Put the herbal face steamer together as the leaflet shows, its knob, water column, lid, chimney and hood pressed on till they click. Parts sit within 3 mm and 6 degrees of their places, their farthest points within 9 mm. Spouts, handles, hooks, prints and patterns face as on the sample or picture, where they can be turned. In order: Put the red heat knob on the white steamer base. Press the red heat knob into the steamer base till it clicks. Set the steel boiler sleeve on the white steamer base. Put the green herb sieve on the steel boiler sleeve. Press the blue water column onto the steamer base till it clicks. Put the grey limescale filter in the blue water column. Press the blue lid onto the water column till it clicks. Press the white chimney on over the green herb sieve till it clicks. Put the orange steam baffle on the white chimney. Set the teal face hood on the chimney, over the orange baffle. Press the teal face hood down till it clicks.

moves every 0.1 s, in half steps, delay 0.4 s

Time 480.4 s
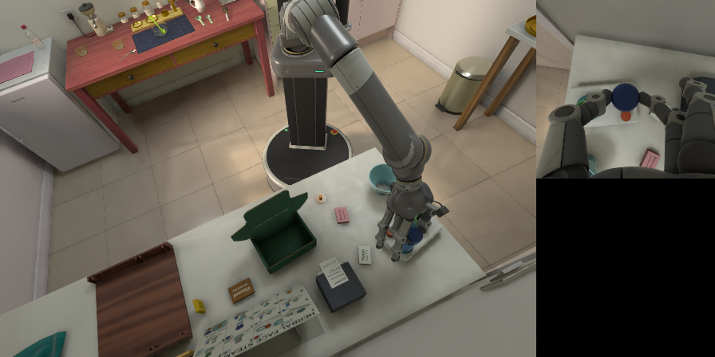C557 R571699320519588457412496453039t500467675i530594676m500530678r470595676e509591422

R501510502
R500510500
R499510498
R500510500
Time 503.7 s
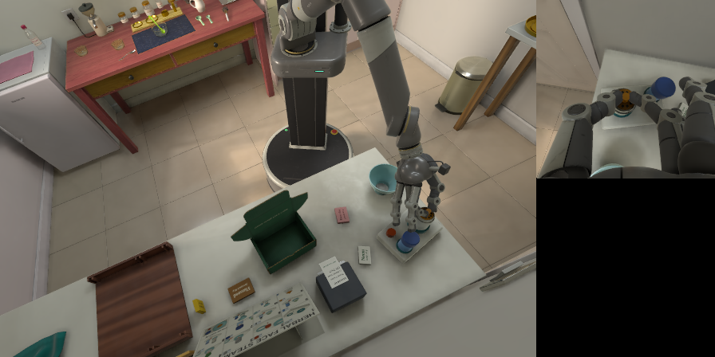C557 R586698338529571436412493453007t500484675i530594676m500515678r470594676e530575437

hold
R498504501t500506498m500490496
R498502501t500499500m500499500
Rt500498500m500501500
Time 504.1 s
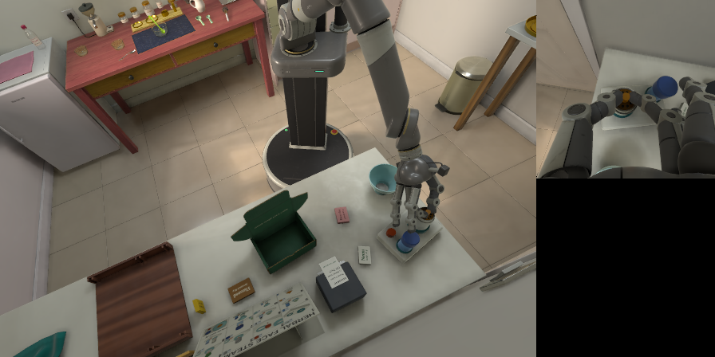C557 R586700338529571436412493453007t500484675i530594676m500515678r470594676e530576436

Rt500497500m500502500
Rt500496500m500503499
R501500502t500496500
Rt500495501
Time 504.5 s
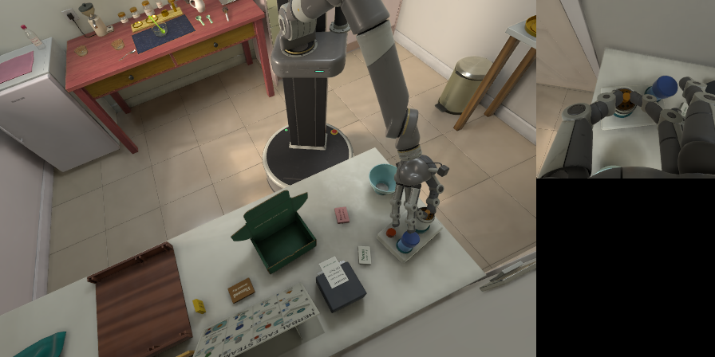C557 R586700338529571436412493453009t500484675i530594676m500516679r470594676e529576436

Rt500494501
hold
Rt500494501
R503492501t500494502
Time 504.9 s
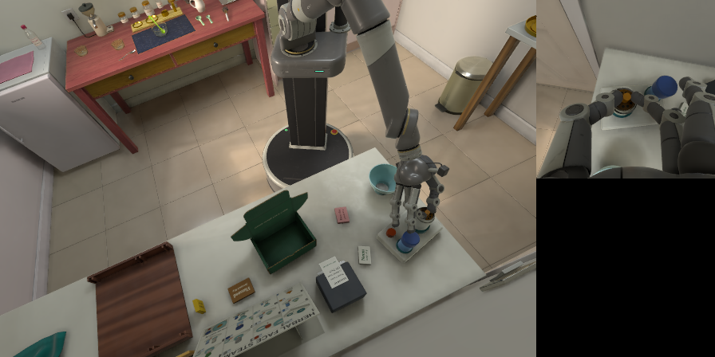C557 R586700338529571436412493453013t500483674i530594676m500519678r470594676e529576436

R503474501t500493502
R498462510500498500500t500484502i500514492m500509500r500514492
R489462525502496499500t500481500i500520489m500517500r500520489
R477476546502492499500t500477500i500522487m500525500r500522487
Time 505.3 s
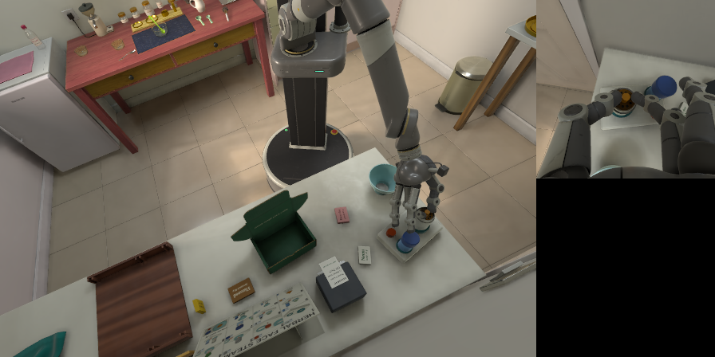C557 R586699338529571436412493453016t500480674i530594676m500520678r470594676e530576437

R464492567503488497500t500475499i500514490m500528500r500514490e420468508
R458502583502484495500t500473500i500512491m500529500r500512491e402474502
R457508590502482495500t500471500m500529500e397480500
R458514591505482496500t500476500i500506495m500526500r500506495e398490498
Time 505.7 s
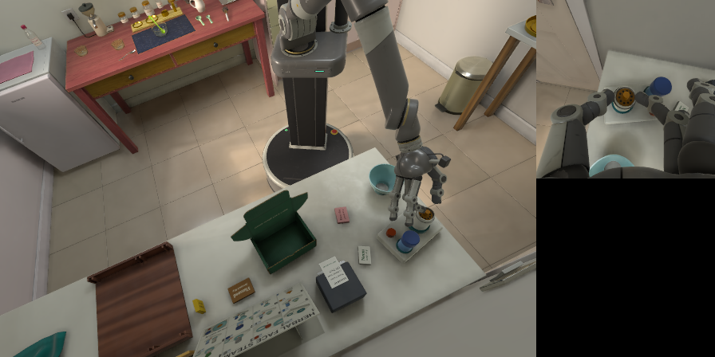C557 R585692342530572437413493451041t500466676i530608669m500530678r470608669e528571440

R460524591505482496500t500483500i500502498r500502498e404500495
R462534581503484497500t500487499e414514489
R470548569503486497500e430530477
R479552547503490497500e452536471
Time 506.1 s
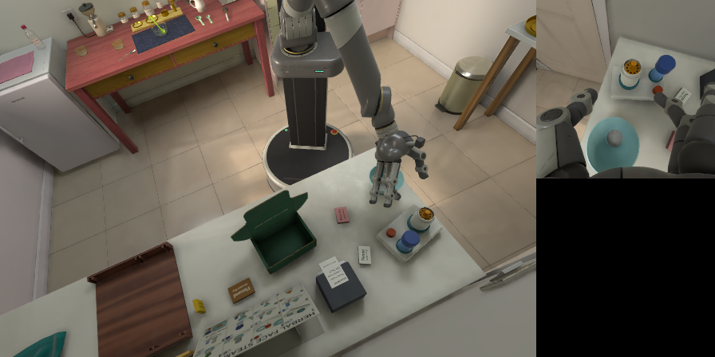C557 R574694363540572443420497440112t500432676i530623658m500568679r470623658e504564442

R490544522501494497500t500499500e474534472
R497530508
hold
hold
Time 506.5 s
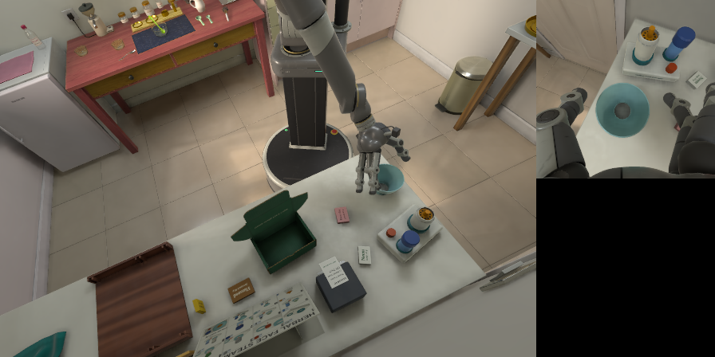C557 R568703378547572449427499432132t500421676i530624657m500576678r470624657e490569438

hold
hold
R497520499
R497538497501500497500t500505500m500497500
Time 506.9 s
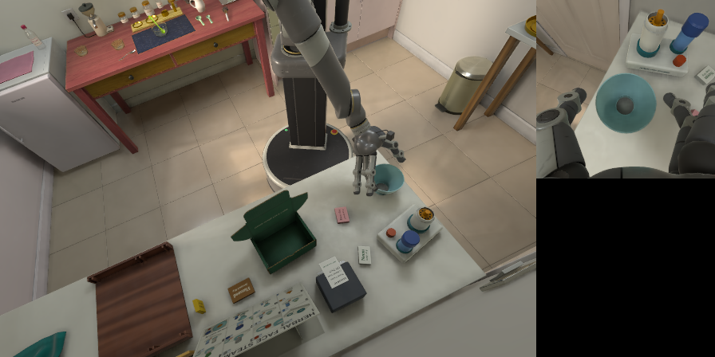C557 R567707379548572449427500431132t500421676i530624657m500576678r470624657e489572435

R497540499t500512500m500489500
R498530501t500512500m500489500
R501516502t500509500m500489500
Rt500506500m500496500
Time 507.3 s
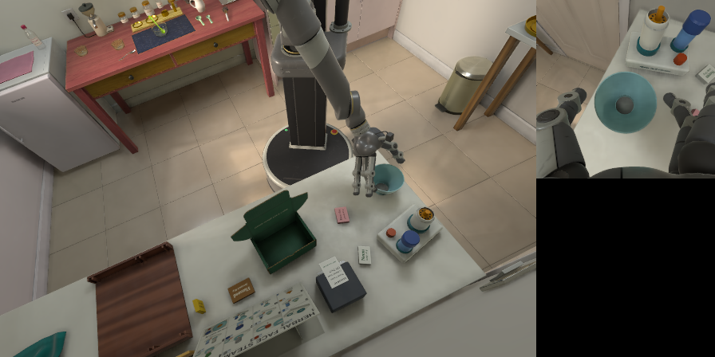C557 R567710379548572449427500431132t500421676i530624657m500576678r470624657e489573434

Rt500498500m500499500
Rt500498501i500498502m500492501r500498502
Rt500503502i500493506m500483501r500493506
Rt500509502m500478501
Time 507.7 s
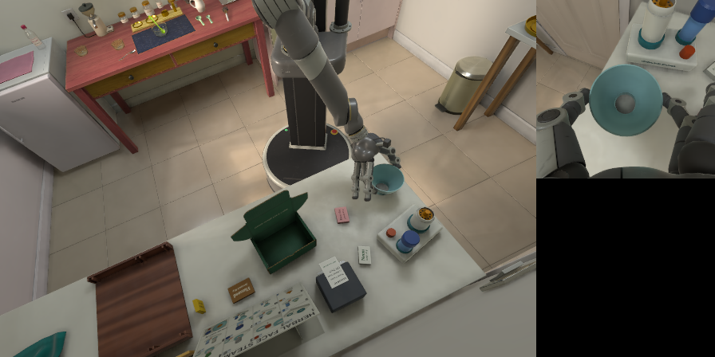C557 R567715379549571450427501431111t500432676i530624657m500566678r470624657e487580429

R500498500i500492506m500482500r500492506
R500482500t500516500i500492506m500479499r500492506
R500462500i500492506r500492506
R502440495500502500500i500492505r500492505
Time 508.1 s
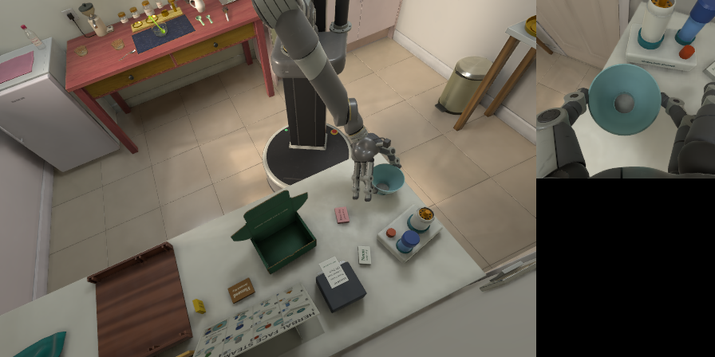C557 R567715379549571449427501431109t500429677i530619661m500562679r470619661e487580429

R507424486500504500500i500492505m500478499r500492505
R514416472501506502500t500513501i500492505r500492505
R521416460501508502500i500492505r500492505
R527422448500508500500i500492505r500492505
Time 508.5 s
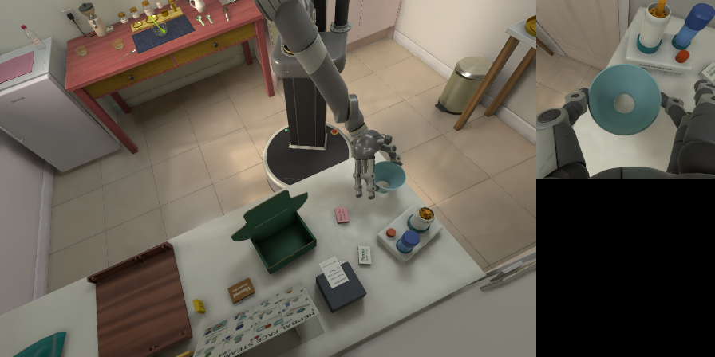C557 R567707378548571449427501432108t500431676i530611668m500562679r470611668e487573434

R527430439500510500500
R530440431498512501500
R535446427498514501500
R536460424500516500500
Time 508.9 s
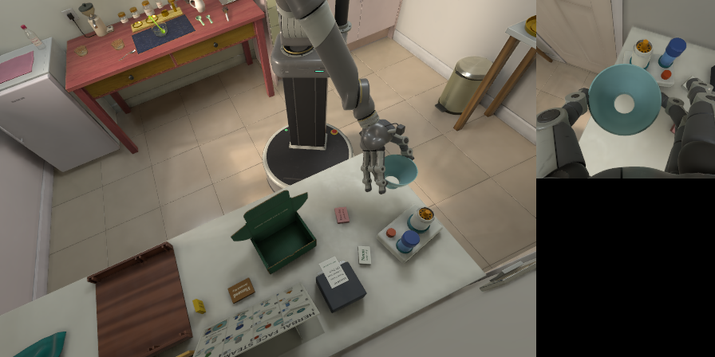C557 R571691371545572447424501435108t500431676i530602673m500562679r470602673e492563443

R536472420500516500500
R535488423498514501500
R534502430498514501500
R522516453498510501500
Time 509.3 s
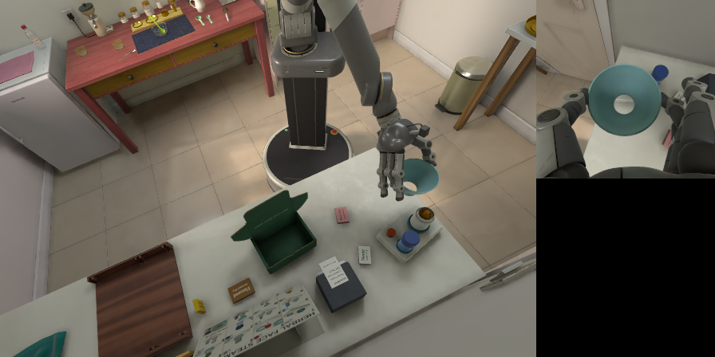C557 R579678354540572443417501444107t500431676i530598676m500562678r470598676e509558449

R509524476
R499518492498504501500
hold
hold
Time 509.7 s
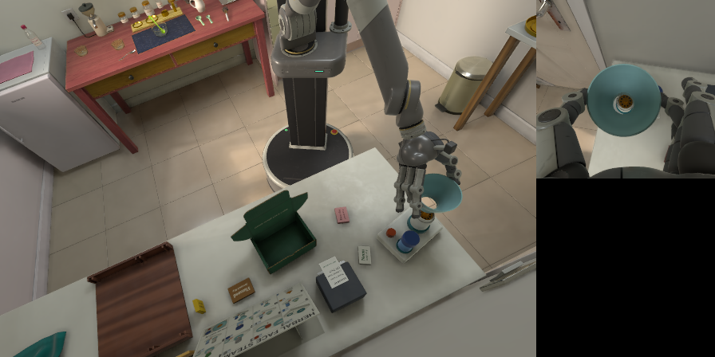C557 R586677339534572440412501452106t500431676i530598676m500561678r470598676e526564447

hold
R497502499
hold
R497500499
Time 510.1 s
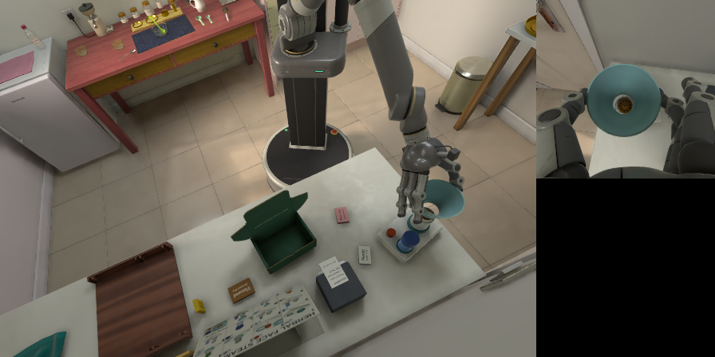C557 R586680338533572438412501453106t500431676i530598676m500561678r470598676e527565446

R494502496
R492506497
R495508498
R500510500
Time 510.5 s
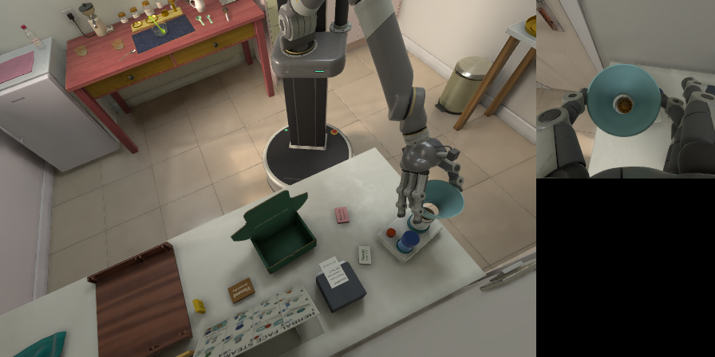C557 R586680338533572438412500453106t500431676i530598676m500561678r470598676e527565446

R501510502
R500510500
R500510500
R500510500
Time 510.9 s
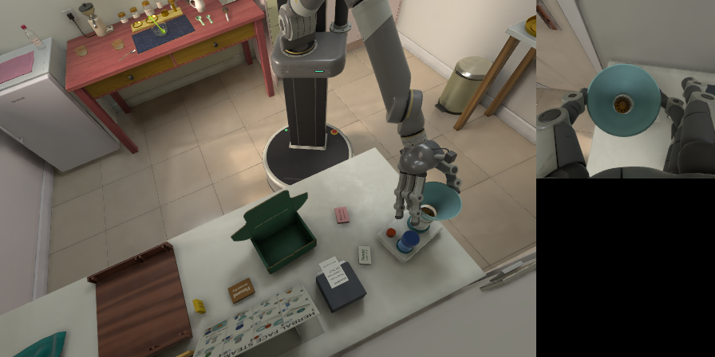C557 R585681337533572438412500453106t500431676i530598676m500561678r470598676e526566445

R498510501
R498510501
R501512502
R500514500
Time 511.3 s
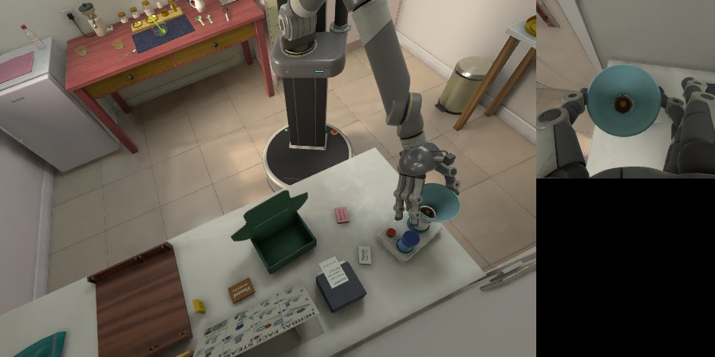C557 R585684337533572438412500453106t500431676i530598676m500561678r470598676e526568443

R500512500
R498506501
R498506501
hold
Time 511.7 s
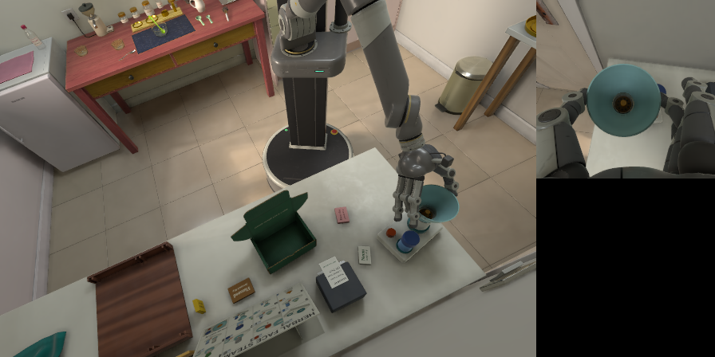C557 R585687337533572438412501453106t500431676i530598676m500561678r470598676e526569441

hold
R498502501t500512501i500500499m500483500r500500499
R500500500t500505500i500500499m500493500r500500499
R499500498t500499500i500501500m500501500r500501500
Rt500498500i500501500m500502500r500501500
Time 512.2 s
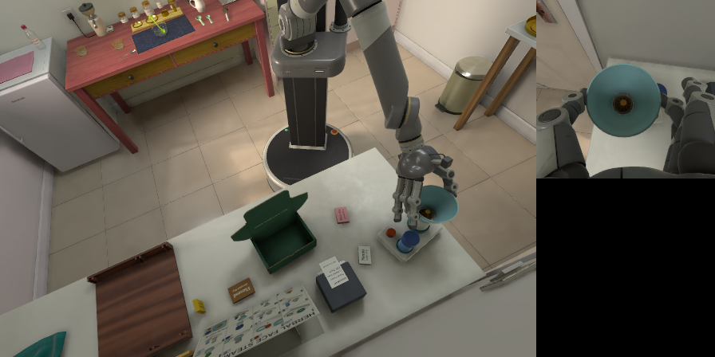C557 R585687337533571438412500453106t500431676i530598676m500561678r470598676e526569441

Rt500497501m500503500
R500498500t500496501m500504500
Rt500491501i500511494m500512500r500510494
R500492500t500490500i500516491r500516491
R498476501i500515491r500516490
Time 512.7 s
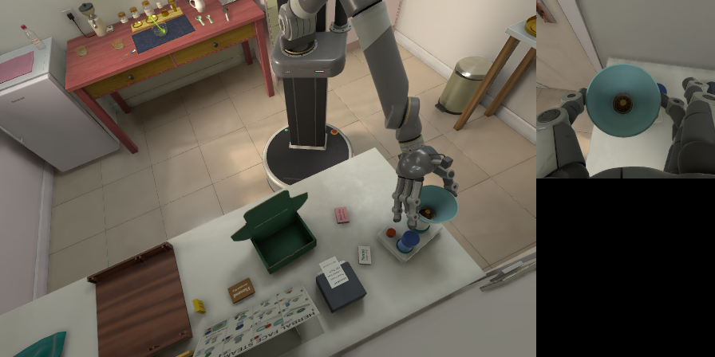C557 R585687337533572438412500453110t500429676i530599675m500563678r470599675e526569441

R499462503t500497499i500508494r500514490
R501462508t500501499i500511491r500511491
R501474508t500504499i500511491m500501500r500509492
R500488504r500506495
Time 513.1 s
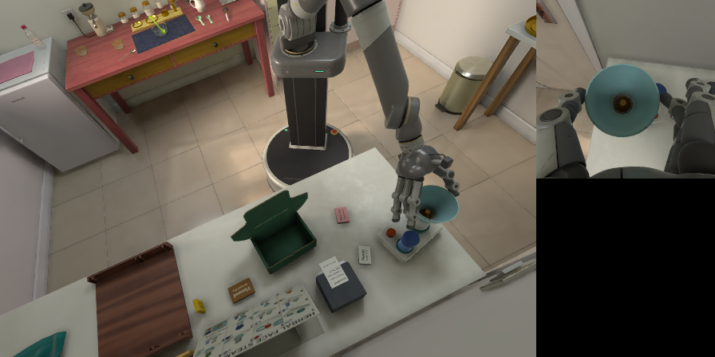C557 R585686337533572438412500453127t500422677i530607671m500572678r470606671e526569441

R501496502r500504497
Rt500501500i500502498
Rt500505500m500494500
R500502500t500511500m500488500
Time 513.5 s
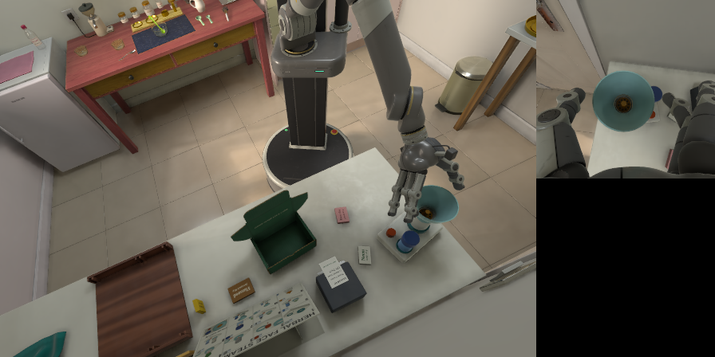C557 R585679339533571438412500453131t500421676i530622660m500575678r470622659e527564447

Rt500511500m500488500
Rt500509500m500488500
Rt500506500m500488500
Rt500505500m500488500
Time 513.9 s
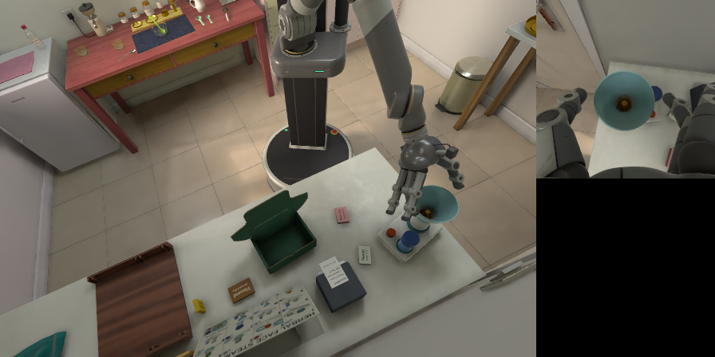C557 R585679339533572438412500453125t500424676i530623659m500573678r470625657e527564447

Rt500506500m500495500
Rt500508500m500496500
Rt500510500
Rt500499500i500502498m500497500
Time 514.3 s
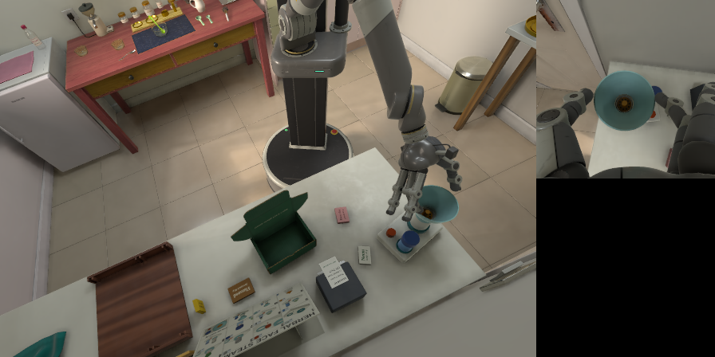C557 R585679339533572438412500453100t500434676i530622659m500557678r470625657e527564446

Rt500506501i500500499m500485499r500498502
Rt500502500i500502498m500499500r500500499
Rt500504500m500502500
Rt500503499
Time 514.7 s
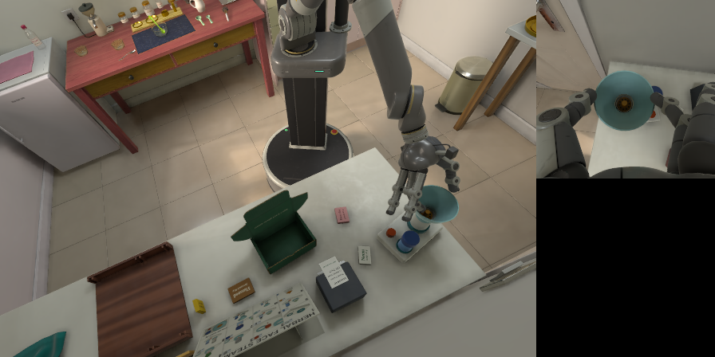C557 R585679339533572438412500453089t500440676i530622659m500553678r470625657e527564446

Rt500503500i500505496r500505496
Ri500505496r500505496
hold
Ri500501499
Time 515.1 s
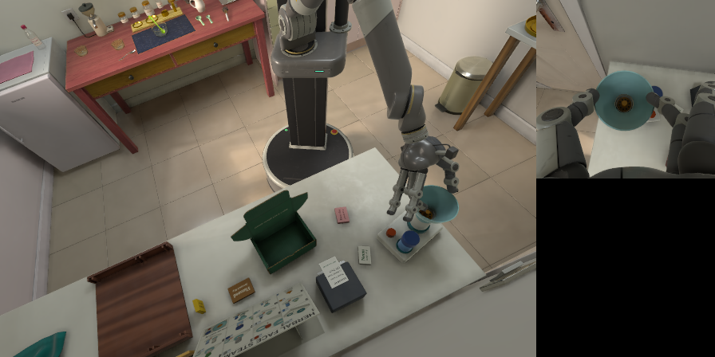C557 R585679339533572438412500453081t500444676i530620661m500548678r470622660e527564447

Ri500501499
R500502500
R500508500
R500512500
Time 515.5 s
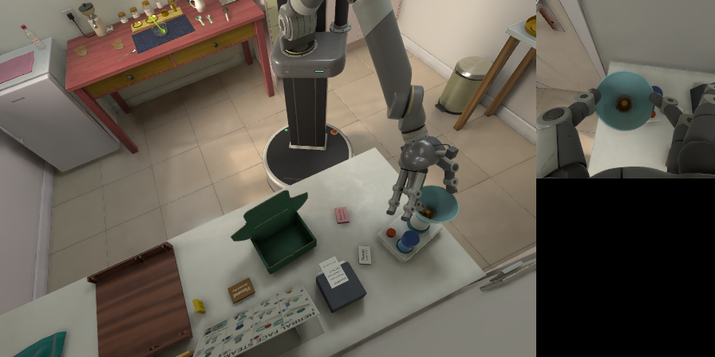C557 R585679339533572438412500453081t500446676i530624658m500551678r470624657e527564447

R500512500
R500512500
R498514501
R498518501
